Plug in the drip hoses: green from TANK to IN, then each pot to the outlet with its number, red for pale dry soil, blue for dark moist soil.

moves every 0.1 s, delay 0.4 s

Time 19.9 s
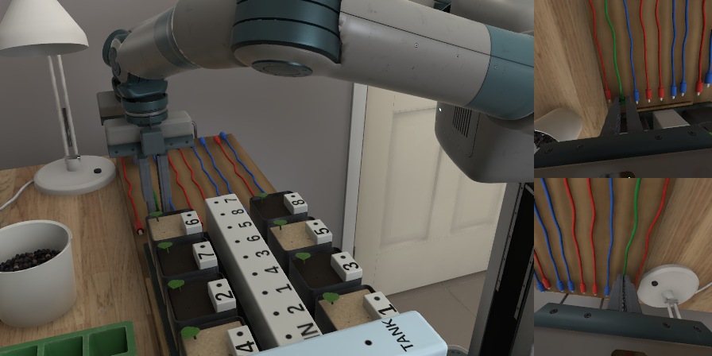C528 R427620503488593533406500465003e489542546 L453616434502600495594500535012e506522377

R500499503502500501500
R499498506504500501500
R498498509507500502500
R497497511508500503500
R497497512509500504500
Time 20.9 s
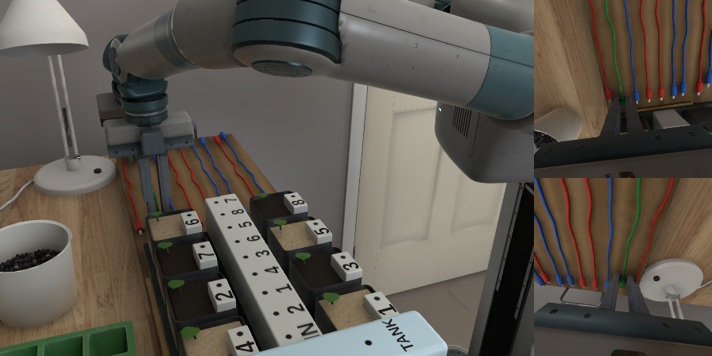C528 R426620507484589542406500465019e489542544 L453616434502600495594500535012e506522377

hold
hold
R501500501500500500481
hold
hold
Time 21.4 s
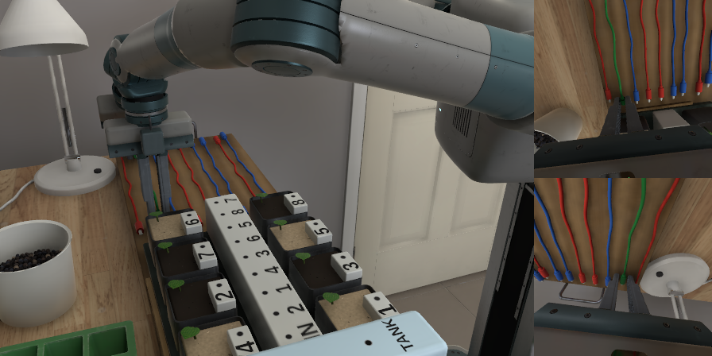C528 R425620510483587547406500465019e489542543 L453616434502600495594500535012e506522377

hold
R502499500 L502498501
R504493496498501500500 L502493501502499500500
R507486490496503500500 L504486501504498499500
R511473481493505499500 L505476501507495499500
R516463473491507499500 L507467502509493498500
R520454466489509498500 L509459503511491497500
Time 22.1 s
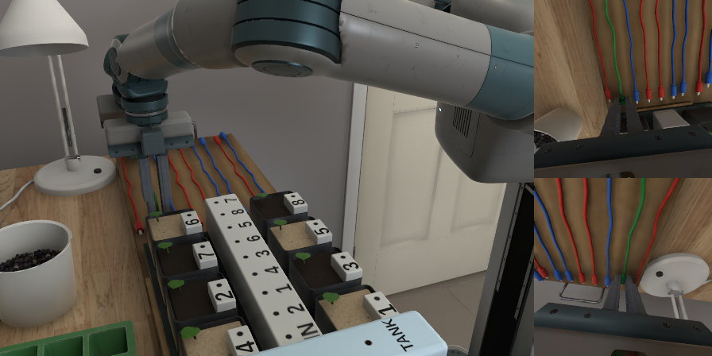C528 R425620510483586547406500465011e489542543 L453616434502600495594500535012e506522377

R523449460487510498500 L510454502513491496500
R525449455485510497500 L512454498514491496500e517491474
R526451451484509497500 L515456493514491497500
R529457447484508497500 L520461485514492498500
R531462443484506497500 L525465478514493499500
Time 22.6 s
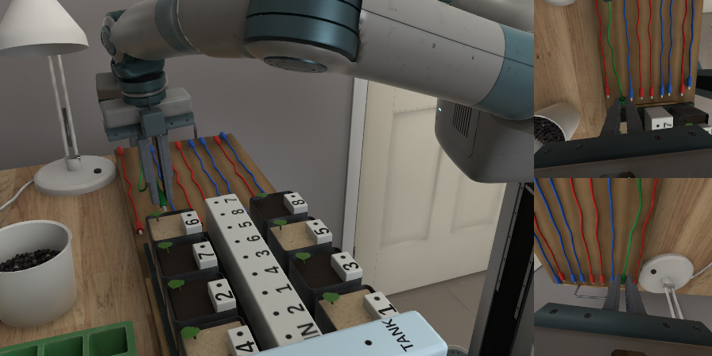C528 R430608501488591538404498474011e490536542 L455605435504600506590494542012e509520371

R533470439484504497500 L529472469513494499500
R534476436483502498500 L532477462513495500500
R535483434483501498500 L535483456512495501500
R535487434483500498500 L537487452512496502500
R535490433484499498500 L538490449511497503500e558522444
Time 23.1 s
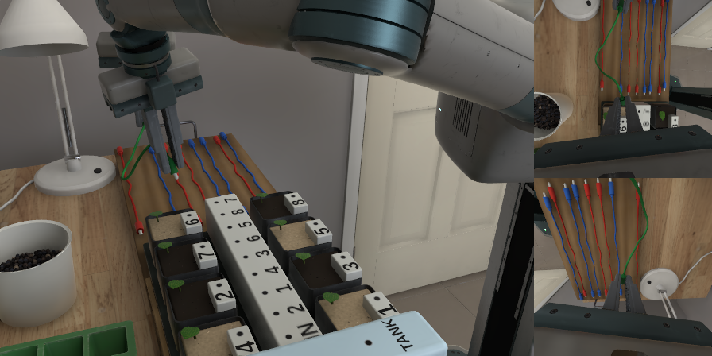C528 R441590480495598519401498485011e492528539 L462588430505596526585482550012e520516356

R536492433484498498500e499504479 L539493448510498504500
R535493434484498498500 L539494447509498504500
R536493434483498498500 L539494447508499505500
R535494434483498498500 L539494447507499506500
R535494433483498498500 L539494447507499507500
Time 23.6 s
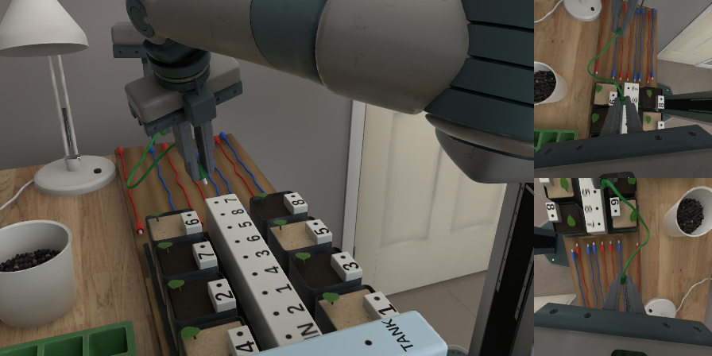C528 R455584452498600496401497487011e492527533 L476582411499590543582476552012e541523332

R535495433484498497500 L539494446506499508500
R536495433484498497500 L539495446505499509500
R535496433484499497500 L539496446504500510500
R535496433483499497500 L539496446504500511500
R535496433483498497500 L539496446504500511500
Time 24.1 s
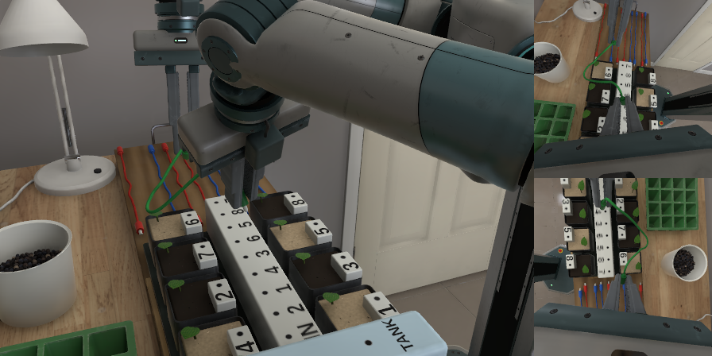C528 R469582425501597474401497485011e492529524 L492580389490584553583478551012e569536314

R536495433483498497500 L538496447503500511500
R535496434483498497500 L536497449503500511500e554539502
R535496434483498497500 L534499453502500510500e545539505
R535498434483498497500 L530501458502500509500
R534500434482499497500 L526503464502500508500
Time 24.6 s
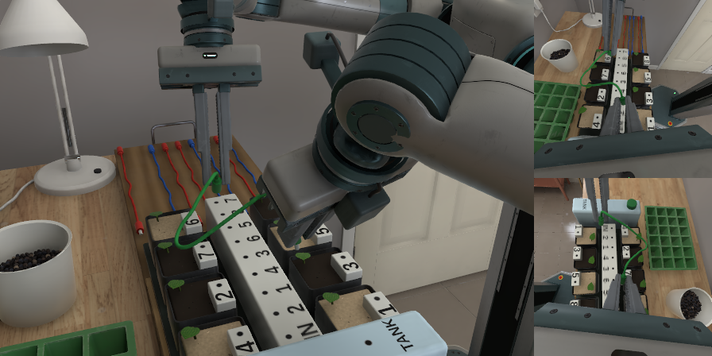C528 R484580397506589454402498483011e492535512 L508579366477578558586488550012e598553307

R532510438481499496500 L521509472502500506500
R528519445478500496500 L516513479501500505500
R521530460478501495500 L510517488
R513535476479501495500 L505518495
R507533488483501496500 L502515499
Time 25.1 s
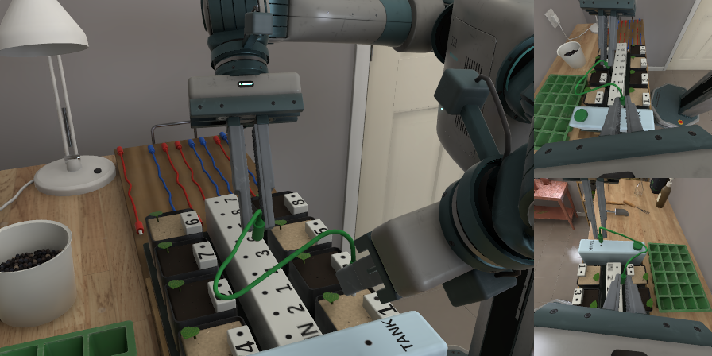C528 R498580369512575435402499481011e495543498 L521579348466572561586498550012e618568309

R504527495488501497500 L501511501
R503516498493501499500 L502507501
L502503501
hold
hold
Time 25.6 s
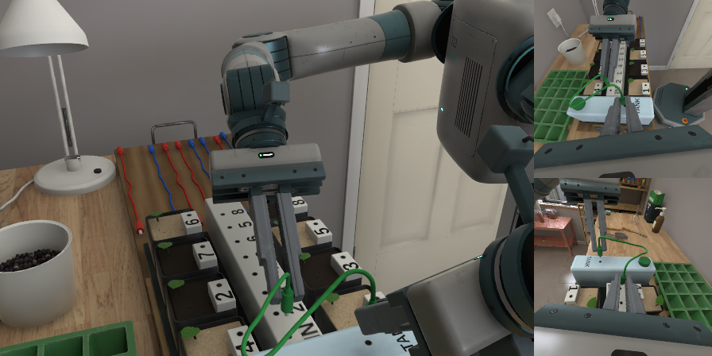C528 R505592355516554417402500482011e496564495 L524586343464570561586500550012e625574312

hold
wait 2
R501499502 L501498502
hold
hold
R501502502 L501501503
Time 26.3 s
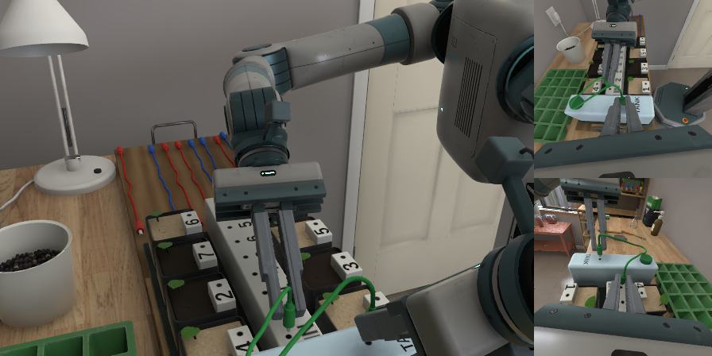C528 R505595354515550415402500482011e496570497 L524587343464571561586500550012e625574312

R501505502 L501504503
R501507502 L501506502
R501506502 L501506502
R501506502 L501506501
R502506502 L501506501
R501505502500500500500
hold
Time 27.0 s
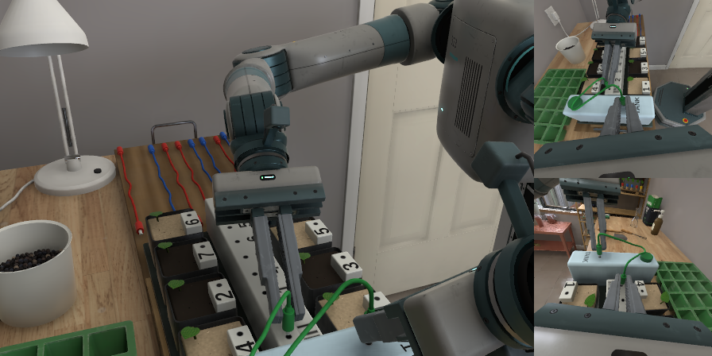C528 R505597355515550415402500482011e496571497 L524589344464571561586500550012e626574312

hold
hold
R501504501 L501504501
R501506501 L501506501e499504500
R501507501 L501508501
